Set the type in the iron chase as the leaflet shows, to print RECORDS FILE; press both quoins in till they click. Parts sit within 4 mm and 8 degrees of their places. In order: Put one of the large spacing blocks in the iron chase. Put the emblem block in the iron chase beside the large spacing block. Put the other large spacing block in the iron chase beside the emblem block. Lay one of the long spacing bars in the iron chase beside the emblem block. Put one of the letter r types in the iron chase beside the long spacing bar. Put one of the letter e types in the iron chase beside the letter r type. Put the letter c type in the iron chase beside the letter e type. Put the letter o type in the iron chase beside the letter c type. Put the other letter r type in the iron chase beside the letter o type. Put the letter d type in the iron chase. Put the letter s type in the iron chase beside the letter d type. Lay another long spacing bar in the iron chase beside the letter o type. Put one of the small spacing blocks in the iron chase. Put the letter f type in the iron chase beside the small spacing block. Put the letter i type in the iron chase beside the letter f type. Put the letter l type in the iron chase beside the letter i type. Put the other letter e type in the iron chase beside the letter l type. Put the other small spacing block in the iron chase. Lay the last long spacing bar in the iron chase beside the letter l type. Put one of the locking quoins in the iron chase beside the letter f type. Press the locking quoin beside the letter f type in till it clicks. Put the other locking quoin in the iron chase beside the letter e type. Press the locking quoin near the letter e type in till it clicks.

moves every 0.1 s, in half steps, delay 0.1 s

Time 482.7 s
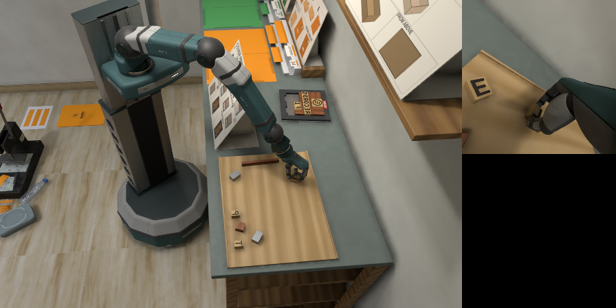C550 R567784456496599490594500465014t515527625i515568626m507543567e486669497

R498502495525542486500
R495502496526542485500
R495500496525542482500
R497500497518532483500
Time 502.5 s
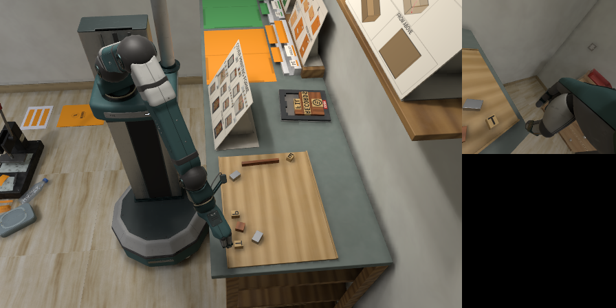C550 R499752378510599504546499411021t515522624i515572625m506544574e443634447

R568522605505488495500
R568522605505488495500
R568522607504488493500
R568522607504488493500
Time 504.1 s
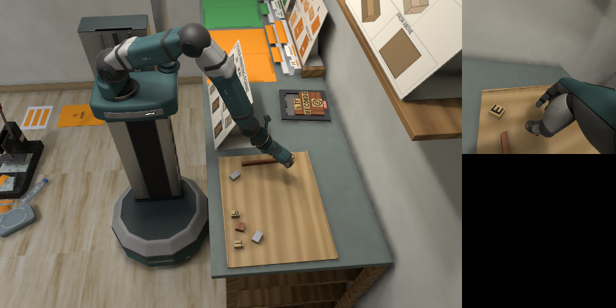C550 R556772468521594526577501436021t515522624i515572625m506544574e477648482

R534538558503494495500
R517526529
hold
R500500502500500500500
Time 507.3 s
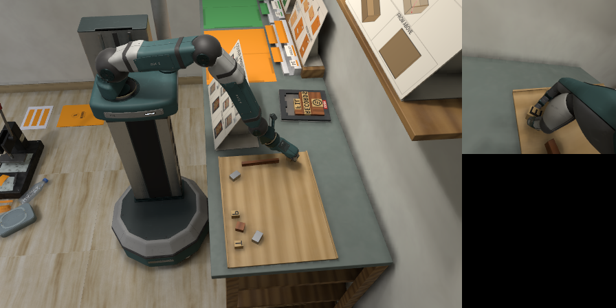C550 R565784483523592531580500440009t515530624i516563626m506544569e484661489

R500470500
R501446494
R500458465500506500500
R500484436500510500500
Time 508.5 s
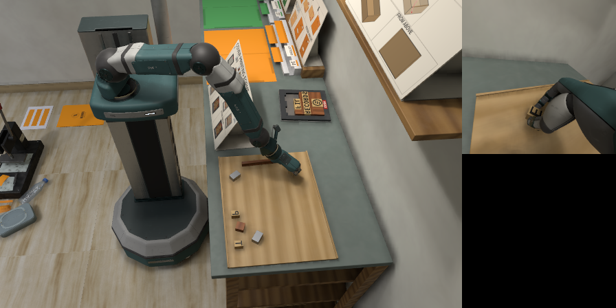C550 R565784465524593527576499434008t515530624i516563626m506544567e482663480

R505500505470456521500
R505500505468454520500
R503500505469452515500
R501500506468452512500
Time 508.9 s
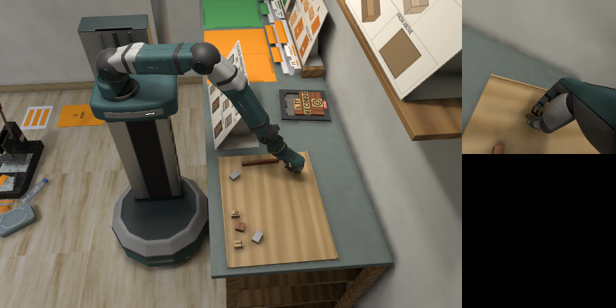C550 R566784466504599510593500462008t515530624i516563626m506544567e483663481

R501500506467452508500
R500502508466452504500
R498502509466452502500
R497502507465454500500
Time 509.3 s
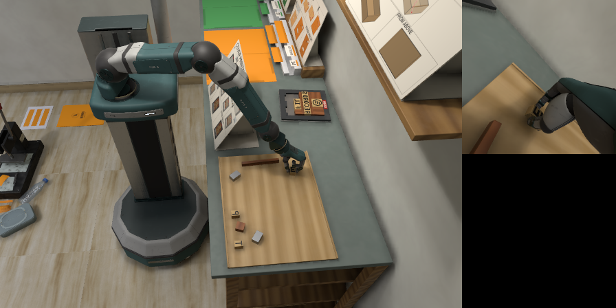C550 R566785466500599484600499497008t515530624i516563626m506544567e483663483

R497502507464456496500
R496502507461456493500
R495504505460458487500
R493506506460460485500t502506498
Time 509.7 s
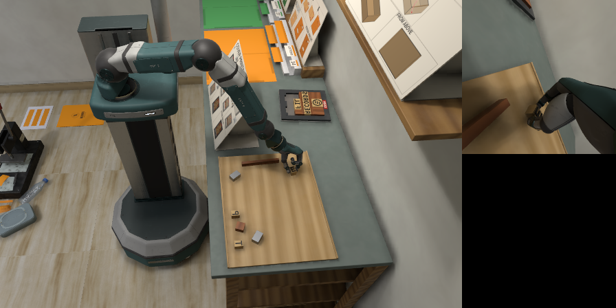C550 R566785466513590459595500531008t515530624i516563626m506544567e483663485

R493506506457464481500
R493506504460470478500
R494504501474482485500
hold
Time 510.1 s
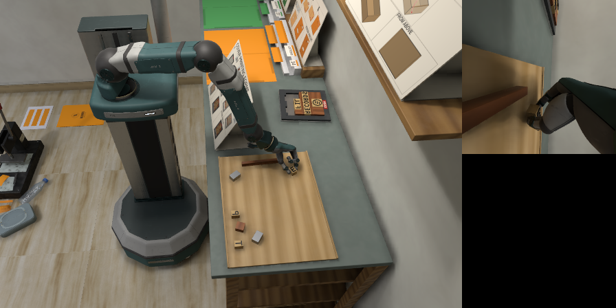C550 R565785467537572441585500553008t516530624i516563626m506544567e484665487

hold
hold
hold
Rt500503500i500497499
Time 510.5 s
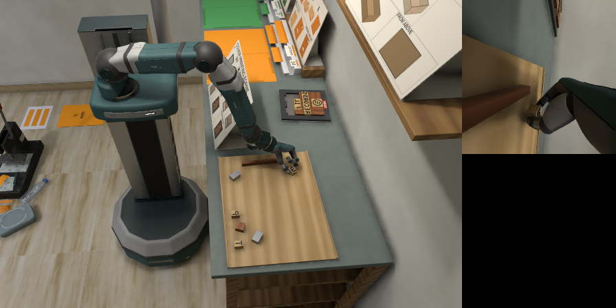C550 R565785467538571440584500554008t516530624i516563626m506544567e484666487

Rt500499500i500499500
Rt500498500i500502500
Rt500496500i500504500
Rt500495500i500508500m500500502
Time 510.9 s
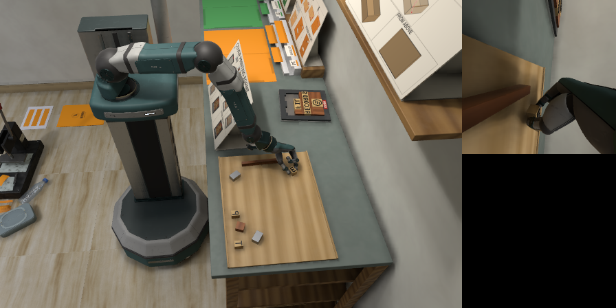C550 R565785467538571440584500554011t516528624i516564626m506544567e484666487

Ri500506500
Rt500498500i500503500m500501503
Rm500500502
Rt499500500i499499499m500500502
Rm500500502
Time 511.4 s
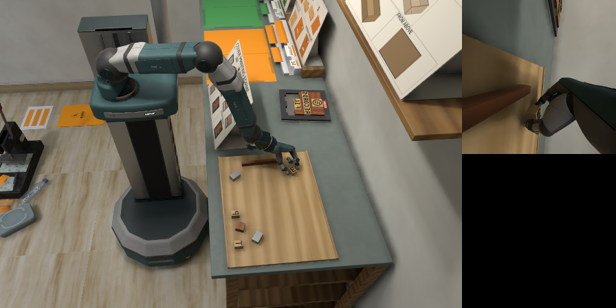C550 R565785467538571441584500554018t515524624i515570625m506544570e484666487

Ri500499500m500500502
Rm500500502
Rm500500502
R500492500m500500502
R500476500
R500462500
R500458500m500500501
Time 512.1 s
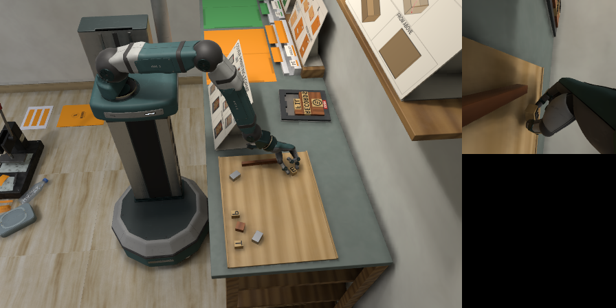C550 R565783467538571441584500554018t515524624i516569626m506544573e484664487

R498468500
hold
hold
hold
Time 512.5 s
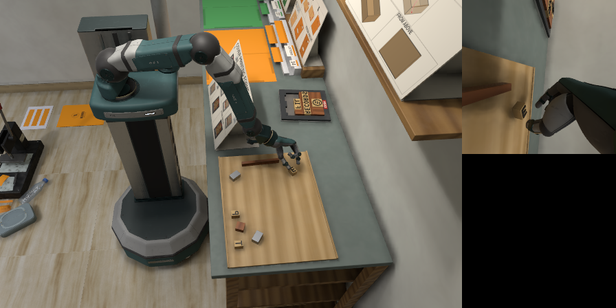C550 R565777467538571441584500554018t515524624i516569626m506544574e482658488

hold
R501496496524518513500t500495500i499505500
R504492491547536524500t500494500i499506500
R504490489555548524500t500495500i500505500
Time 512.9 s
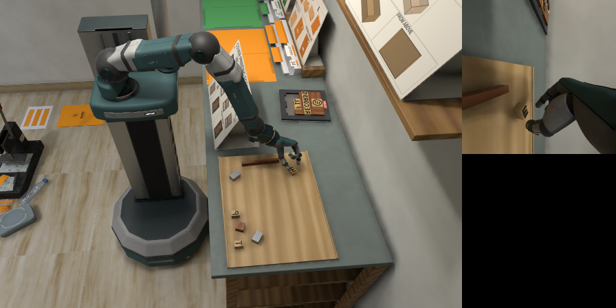C550 R565777466529580446589499546021t515522624i515572626m506544574e482657487

R502492489554552518500
R500494490552556511500
R499496488548560505500
R497498488547562499500
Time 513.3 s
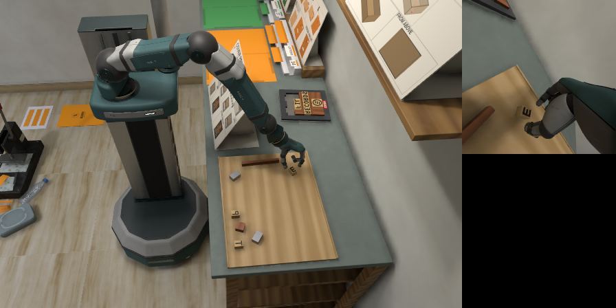C550 R564776465503597476600499507026t515518624i515575626m506544574e481655485

R495498489546562495500
R493500489545564490500
R491500490543564484500
R490500490540560478500
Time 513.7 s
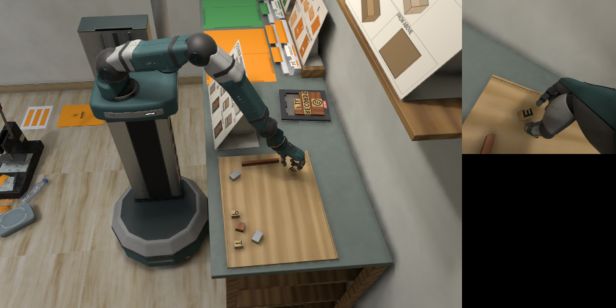C550 R563776464504599510592500461026t515518624i515575626m506544574e480655482

R488502491539558473500
R486504491539556464500
R484506491538552460500
R487512495534542461500
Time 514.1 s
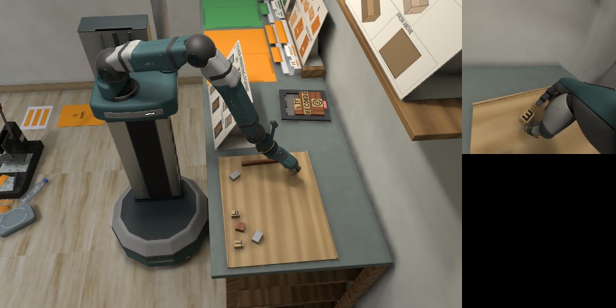C550 R562776463535589530567499426026t515518624i515575626m506544574e479655480

R494522499527532465500
R503530503517518476500
R510532508507506488500
R514528509
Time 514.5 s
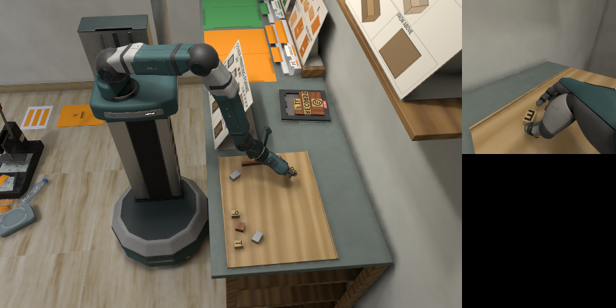C550 R562780464559573535551501414026t515518624i515575626m506544574e481662478

R514524509501500496500
R509514504
hold
hold
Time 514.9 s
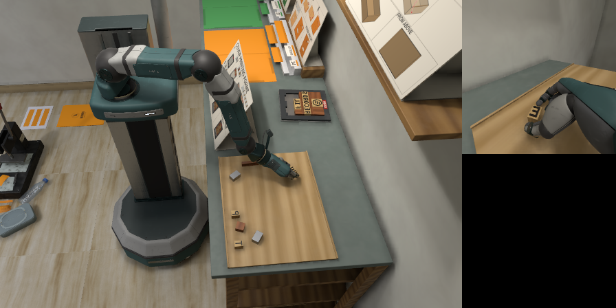C550 R565784465560571536551500414026t515518624i515575626m506544574e483668479

hold
Rt500506500i499494500
hold
Ri500493500
Rt500504500i500493499
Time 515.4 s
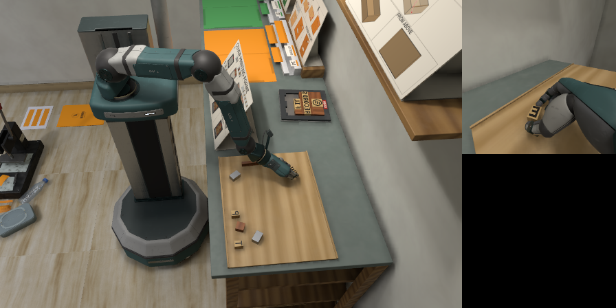C550 R565784465560571536551500414020t515522624i515571626m506544574e483668479

Rt500504500i500493499
Rt500501500i500496500
Rt501503499i501496499m500500499
Rt500505499i501494499m500500497
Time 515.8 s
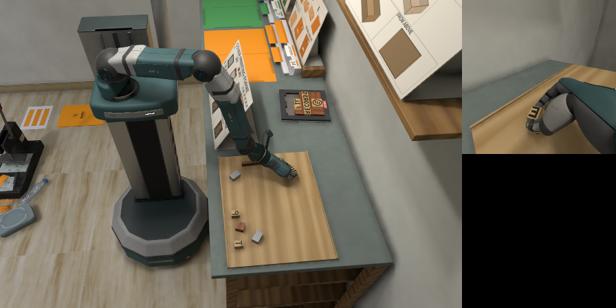C550 R565784465560571536551500414016t515524625i515567626m506544574e483668479

Rt500507499i501493499
Rm500500497
Rm500500497
Ri501494498m500500497
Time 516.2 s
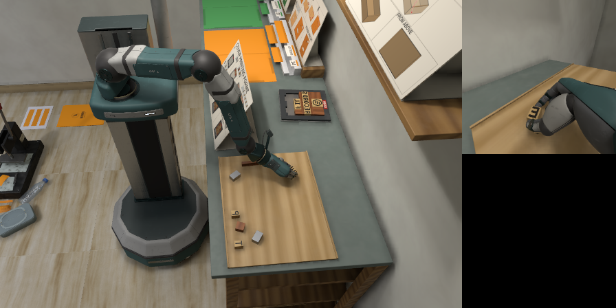C550 R565784465560571536551500414015t515525625i515566626m506544571e483668479

hold
Rm500500497
hold
R500502500499498502500
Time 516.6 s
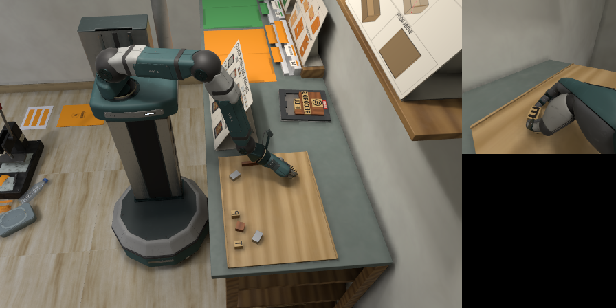C550 R565784465560571536551500414015t515525625i515566626m506544567e483668479

R502500501489488515500
R504498501480478529500
R506496501475472534500
R507496503475468533500
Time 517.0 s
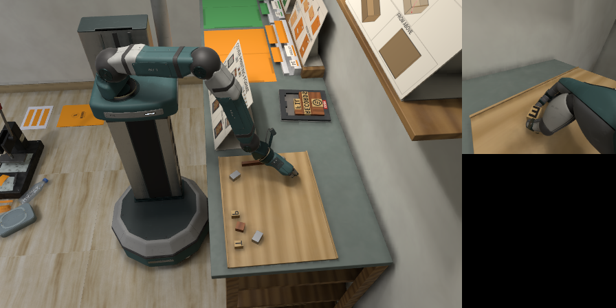C550 R565785465546582534560500420015t515525625i516566625m506544566e483666479

R509496502474466529500
R507498503473464525500
R505498503472462523500
R505498503474460520500
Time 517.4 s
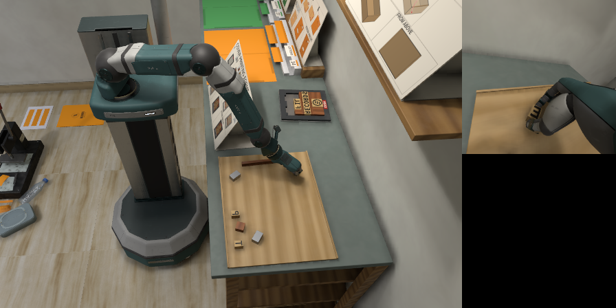C550 R566785465520595524579499439015t515525625i516566625m506544566e482663480

R505498505473460517500
R503500505472460513500
R501500506472458511500
R501500506474460510500
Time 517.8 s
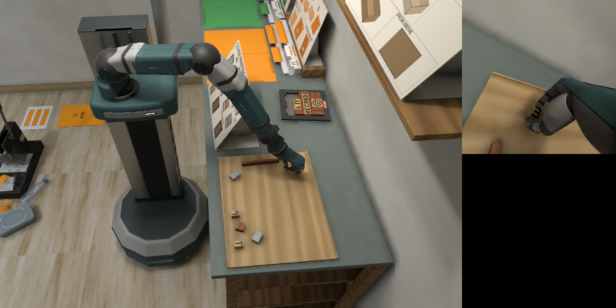C550 R566785465503600507594500465015t515525625i516566625m506544566e483663481

R503500503483476506500
R500496502494492501500
R498480500
R498464499502504500500t501506499
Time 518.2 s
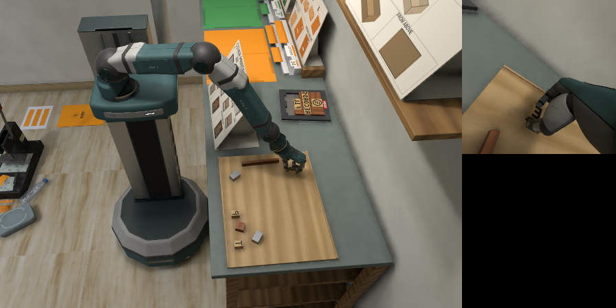C550 R566784466499600497598500480015t515525625i516566625m506544566e483663482

R495452487512520497500
R489450470521536493500
R477456436517536494500
R463464404506526499500
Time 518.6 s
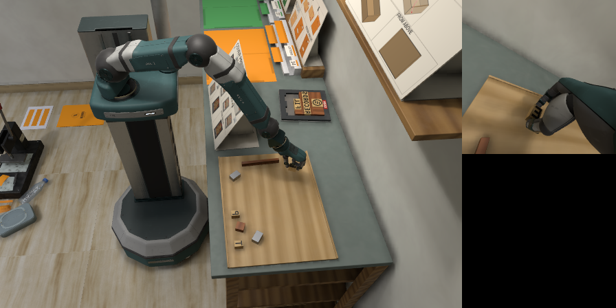C550 R564774461503600507593500463015t515525625i516566625m506544566e480656481

R457466387500522500500
R456466383500522500500
R454466383500520500500
R455466383500520500500
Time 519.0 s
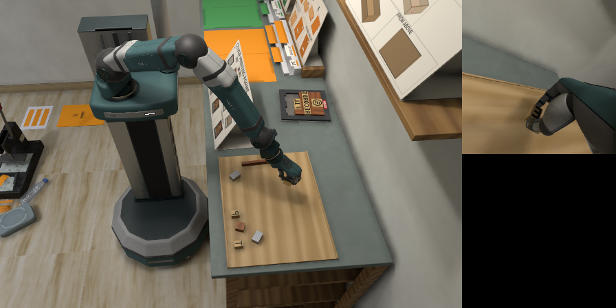C550 R556767438505600508585500448015t515525625i516566625m506544566e474650471

R455466383500520500500
R454466381500520500500
R454466381500520500500
R454466381500520500500
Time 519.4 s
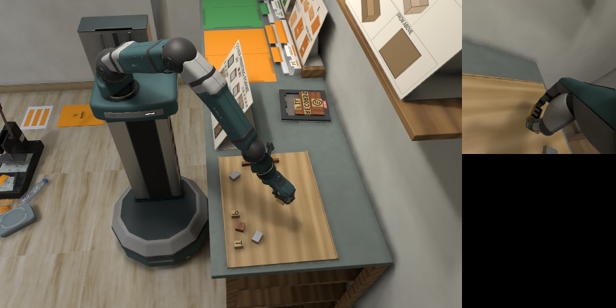C550 R546759413506600507576500435015t515525625i516566625m506544566e467646461

R455466383500518500500
R453466384500518500500
R453466384500518500500
R456470391500516500500
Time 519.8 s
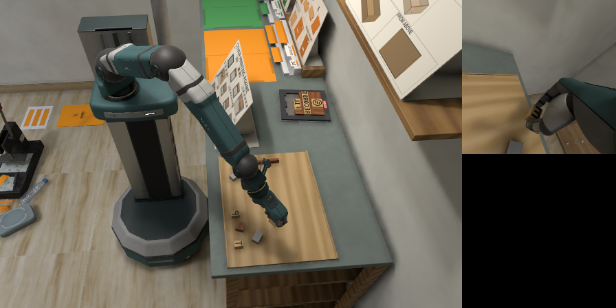C550 R537752388507600506566500425015t515525625i516566625m506544566e460646452

R472480431500510500500
R488492474
hold
hold
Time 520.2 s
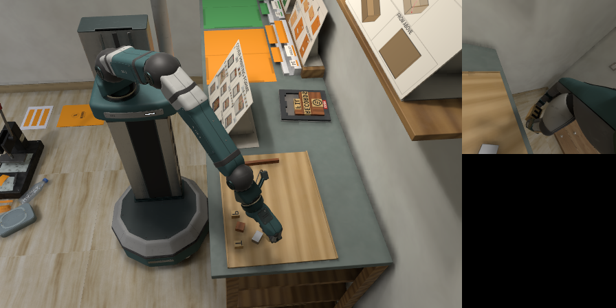C550 R532749377507600506561500421015t515525625i516566625m506544566e457648447

B497500503
B488500512
B475499525
R502496508 B462499537
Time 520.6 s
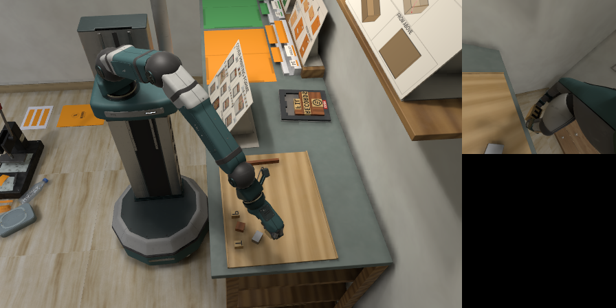C550 R535749382506600506563501422015t515525625i516566625m506544566e457648450

R502496508 B451498546
B443497554
R498498502 B438497559
B437497559
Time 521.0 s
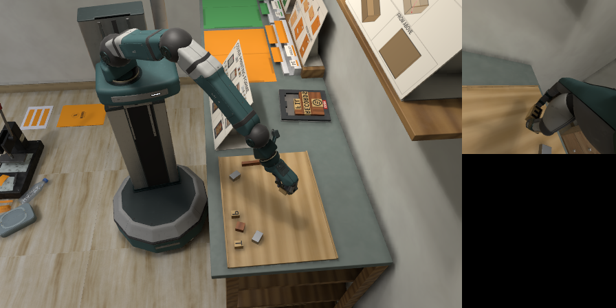C550 R551749426506600507574500433015t515525625i516566625m506544566e463648478

B439497559
R500500498 B444497555
B451498547
B461498537
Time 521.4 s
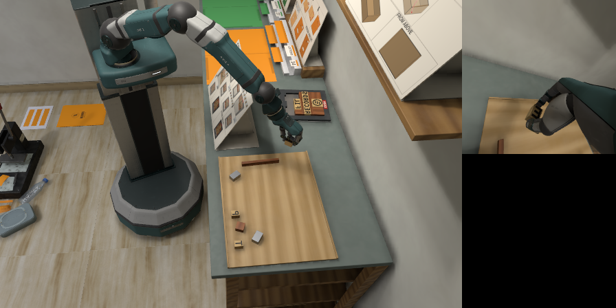C550 R560749478504600507584500446015t515525625i516566625m506544566e465648515

R499502496 B473499526
B487499512
R499502494 B498499507
R501502494 B506500515
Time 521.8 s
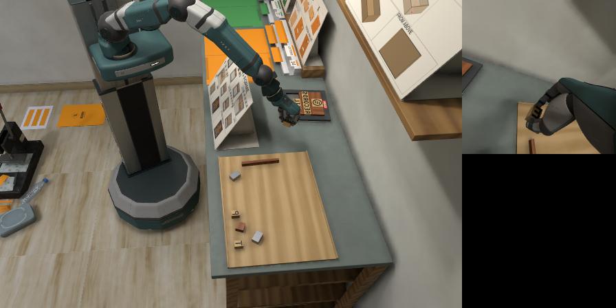C550 R560749498504600507588500452015t515525625i516566625m506544566e463648532

R502500500 B511500531
B515500545
R502500502 B519500557
B522501567
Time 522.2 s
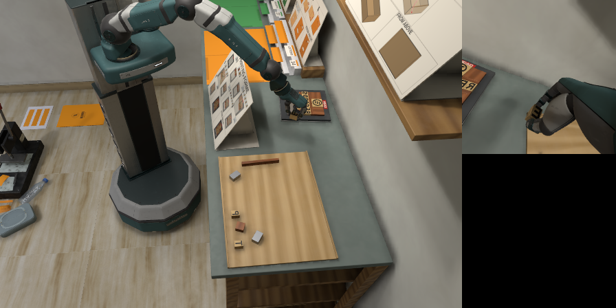C550 R570749511503600508592500460015t515525625i516566625m506544566e468648535

R502500501 B524501574
B525501576
R499500502 B525501575
B524501573
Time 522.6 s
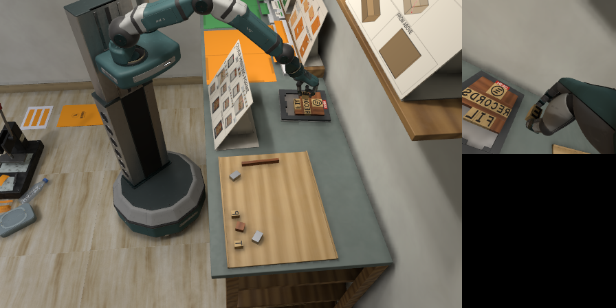C550 R585749543501600509598500481015t515525625i516566625m506544566e480649545

B522501568
B519501559
B515501546
R500498497 B510500532
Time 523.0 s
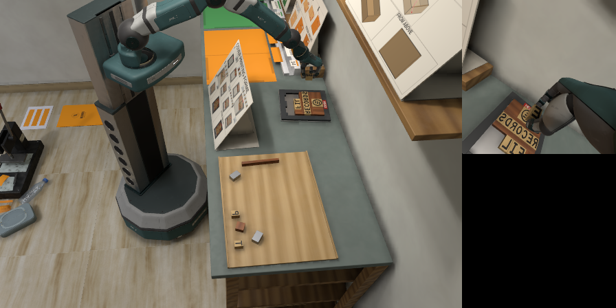C550 R592749573500600509600500499015t515525625i516566625m506544566e489648556

B506500516
R498500496
hold
hold
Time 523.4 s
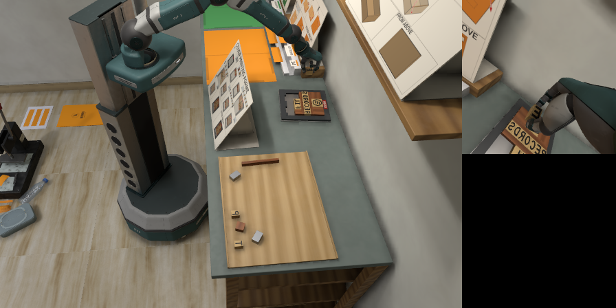C550 R593749580499600509600500503015t515525625i516566625m506544566e492649560

hold
hold
R478538492503504500500t502509498i500493499 B500500500
R458576484503506500500t502511497i501491498m500500498
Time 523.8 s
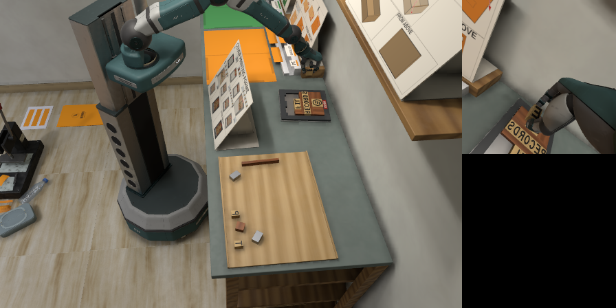C550 R593749579500600509600500503015t515525625i516566625m506544566e492648559

R448592481503506500500
R450590481503508500500i502489497m500501498
R458584484504506501500t500510498i501489497m500501498
R468574488503506500500
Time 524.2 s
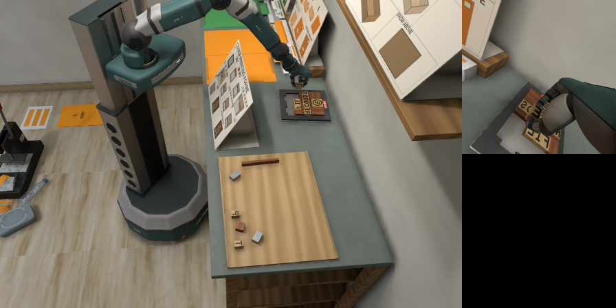C550 R582769576500599512600500498014t516526624i515566626m506545564e493652559

R482546493
R493516496
hold
hold
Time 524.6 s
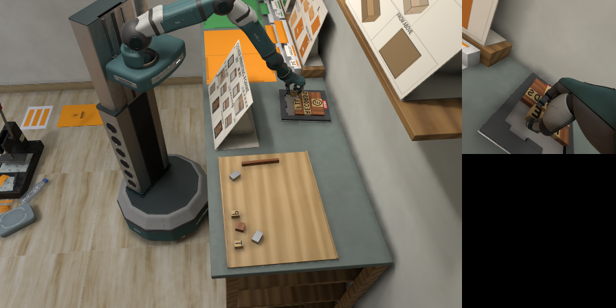C550 R579777574500599513600500496015t516526624i515566626m507545563e495657558

hold
hold
hold
R502498501
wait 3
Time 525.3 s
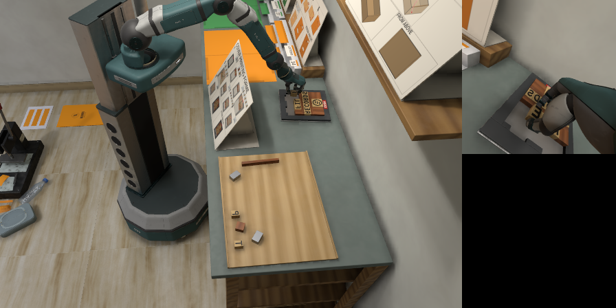C550 R579777575500599513600500496015t516526624i515566626m507545563e495656558

R499512502498498499500
R499524502498496499500
R499528502497496497500
R499528502497496497500
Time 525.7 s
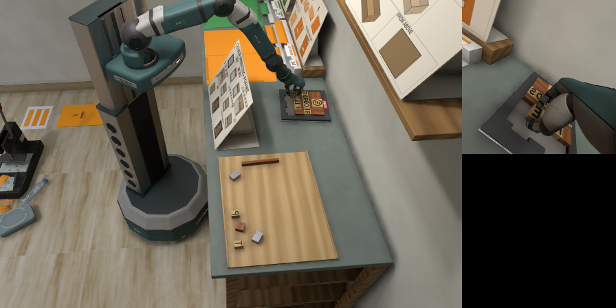C550 R579780575501599512600499498015t516526624i515566626m507545563e496658559

R500520500
R500512497
R500506494
Rt499510498
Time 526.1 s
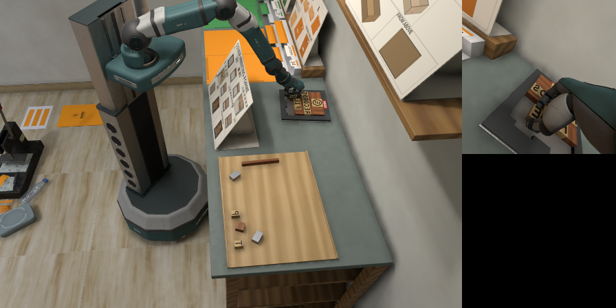C550 R579784575502599511600499499015t516526624i515566626m507545563e497662559

R500500497
hold
hold
Rt500508498i501492498
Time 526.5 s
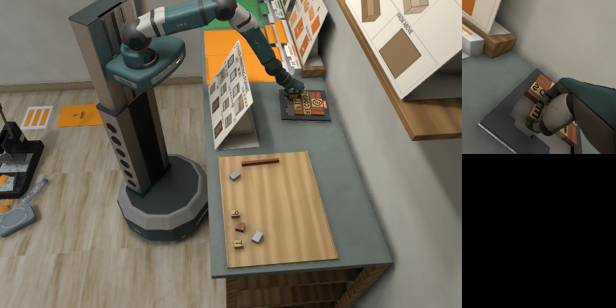C550 R579784574502599510600498499015t515525624i515565626m507545563e497662558

Rt500503500i500497500
Rt500499500i500501500
Rt500497500i500503500
Rt500496500i500504500
Ri500503500
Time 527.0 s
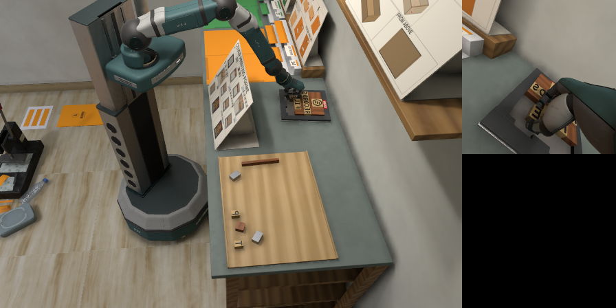C550 R579784574502599510600498499018t515523625i515568626m507545563e497662558

Rt500499500i500503500
R500498500i500503500
hold
Ri500504500
hold
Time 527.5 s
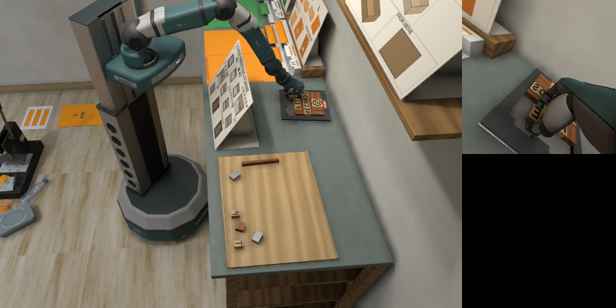C550 R579784574502599510600498499021t515521625i515570625m507545563e497662558

hold
R500498500
Ri499504500
R500496500
R500490500
R501482498502502501500
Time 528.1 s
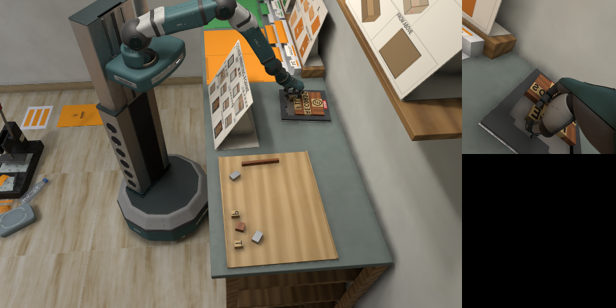C550 R579784574502599510600498499022t515521625i515571625m507545563e497661558

R500480497503504503500i500502501
R496480499503504503500i501500500m500499505
R489484501502502504500t500501500i500498500m500498507
R475490502501502511500i500498500m500498507
